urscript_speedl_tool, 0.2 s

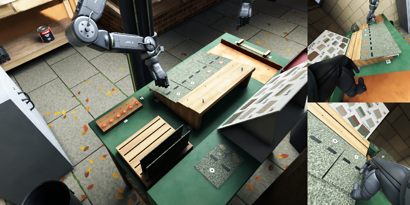R -12 704 704, 2 100 -6, 52 -6 -85, 16, tips 14 20 90, 14 59 91, 5 37 63, -8 33 56, -18 33 50. L 405 605 1013, 0 100 0, 33 0 94, 7, tips 15 -25 91, 15 -54 92, 5 -37 62, -8 -33 55, -18 -32 50. Base. Camera 1625, -6 76 65, 100 8 0

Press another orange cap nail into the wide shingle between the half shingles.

speedl(in_tool([-0.195, -0.023, 0.020, 0.10, 0.02, 0.71]), a=5) # right
rq_move(206) # right
set_thumb([0.000, 0.000, 0.000]) # right
set_index([0.000, 0.000, 0.000]) # right
set_middle([0.000, 0.000, 0.000]) # right
set_ring([0.000, 0.000, 0.000]) # right
set_little([0.000, 0.000, 0.000]) # right
speedl(in_tool([0.000, 0.000, 0.000, 0.00, 0.00, 0.00]), a=5) # left
rq_move(232) # left
set_thumb([0.000, 0.000, 0.000]) # left
set_index([0.000, 0.000, 0.000]) # left
set_middle([0.000, 0.000, 0.000]) # left
set_ring([0.000, 0.000, 0.000]) # left
set_little([0.000, 0.000, 0.000]) # left
set_base([0.000, 0.000, 0.00])
